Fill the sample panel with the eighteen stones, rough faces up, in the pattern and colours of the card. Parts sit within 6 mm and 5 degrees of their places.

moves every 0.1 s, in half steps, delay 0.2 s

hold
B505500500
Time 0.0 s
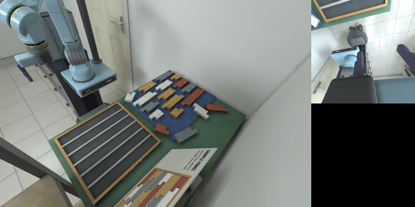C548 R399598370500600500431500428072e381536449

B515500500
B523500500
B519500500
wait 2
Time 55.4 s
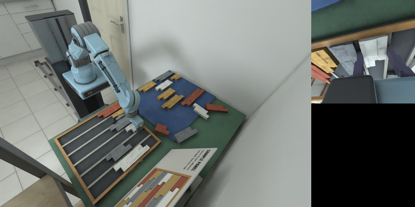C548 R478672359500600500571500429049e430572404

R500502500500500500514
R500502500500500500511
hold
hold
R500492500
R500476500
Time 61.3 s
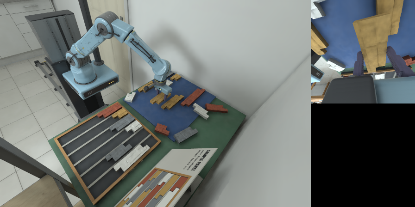C548 R512659401500600500573500432049e446569428

R451500399
R449500397500502500500e478508455
R448498399
R449498400
R449500397
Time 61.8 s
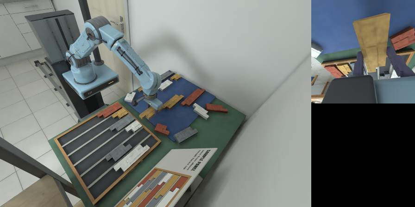C548 R498659373500600500572500431049e439570414

R448502396
R449502400497502500500
R457512417
R470522441
R485528465
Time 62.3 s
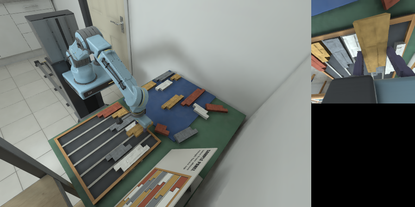C548 R485660347500600499571499430049e432577401

R493526487500500500500
R499516499
R500506500
hold
hold
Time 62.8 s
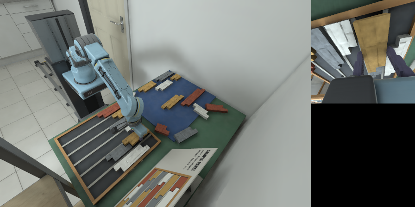C548 R483665342500600499571500430049e432581397

hold
R499504501
R499512501501502499500
R500520500
R501524499
R501522501
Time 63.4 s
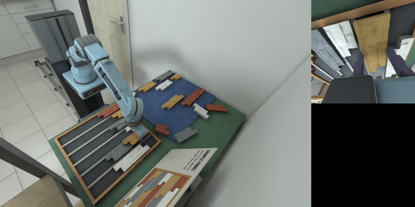C548 R483668343500600500571500429049e432582396

R500516500
R500510500
R500506500
hold
R500502500
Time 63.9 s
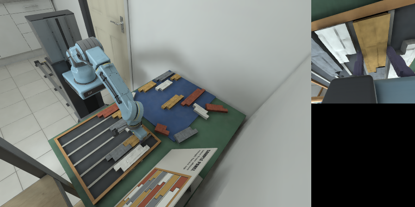C548 R483672343501600500571500429049e433584396

hold
hold
R500504500499500501514
R500504500499500501511
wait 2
R500490500
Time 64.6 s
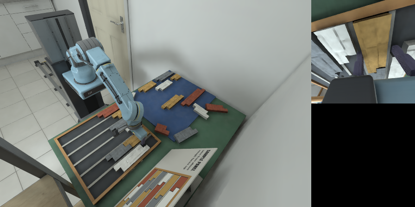C548 R483672343500600500571500429060e433584396

R500476500
R508458506
R525444518497496497500
R548448538495492494500
R570470555492488491500
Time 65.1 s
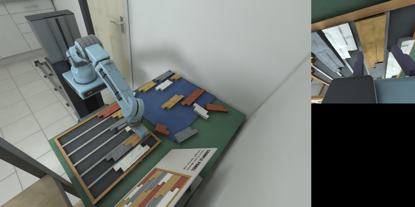C548 R486664344501600499572498430060e433580398

R583492567492486491500
R589498570491486490500
R589498570491486487500
R590500572491484487500
R589500570491484487500
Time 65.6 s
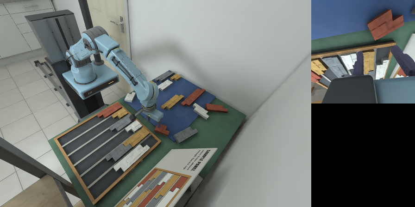C548 R507660362511599492579486440060e440577409

R590500572491484487500
R590498572491484484500
R589500570491484484500
R589498570491484484500
R593500575492482483500
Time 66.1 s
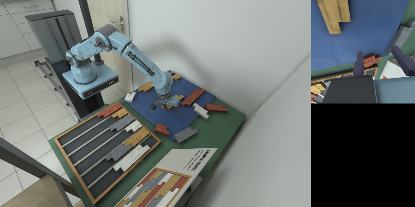C548 R531660381526596486584471454060e450579419

R590498572494482484500
R590498572494484484500
R590500572494486484500
R589500573494486484500
R590498572495484486500
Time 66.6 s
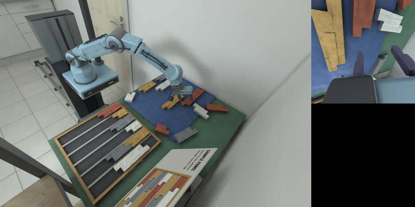C548 R556660402542590485585456470060e460587429

R587498572496486487500
R579508566496488487500
R564520552498492489500
R541526533499494493500
R518528514
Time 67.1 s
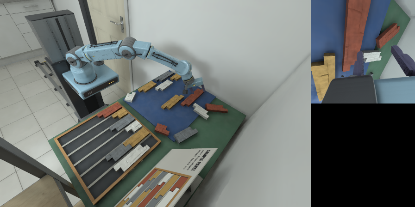C548 R578661420553584488582445481060e471604439

R506522503
hold
R500504500
R499500499
hold
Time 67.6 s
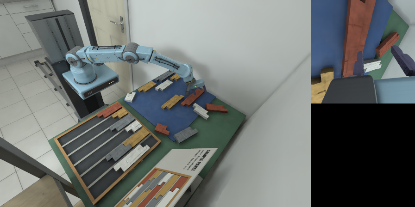C548 R580666422555583488581444483060e473608440

hold
hold
R504512502
R506524503
R504530502
R499520499
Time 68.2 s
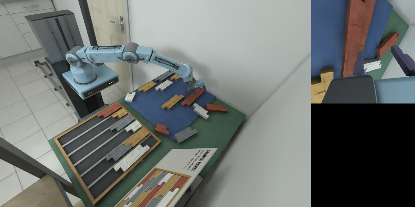C548 R581668422554583488581444483060e474611440

R488512487
R476514473501500504500
R461514457501500510500
R454514450502500511500
R449514444502502511500
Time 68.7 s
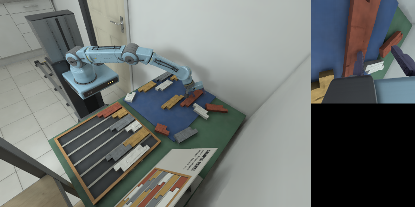C548 R578670419554583489581445483060e471607436

R449516444502502511500
R447516445502500511500
R447516442502500511500
R447516442502500514500
R450516445501500513500e483490472
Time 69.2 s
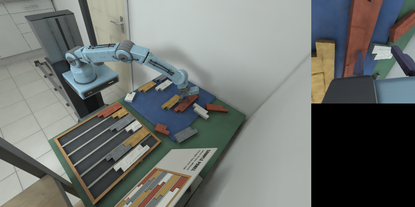C548 R565670405547587490586452482060e465599426

R458516454501500510500
R468514465502502509500
R481500479
R491486490
R496474498504506507500
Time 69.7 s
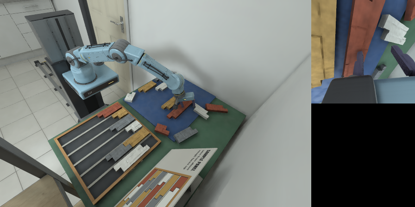C548 R556670394541591492589458480060e461596421

R496468504511514512500
R490478509522526518500
R482486513530536524500
R481494518536540524500
R481498520537542520500
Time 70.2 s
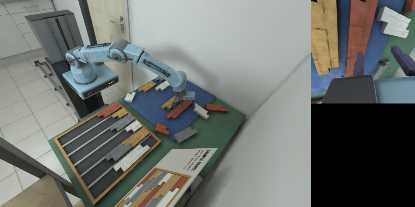C548 R553664395530596498589472463060e463599422

R481502518533538513500
R484506515525528510500
R490510509515516505500
R496512504
R497508500
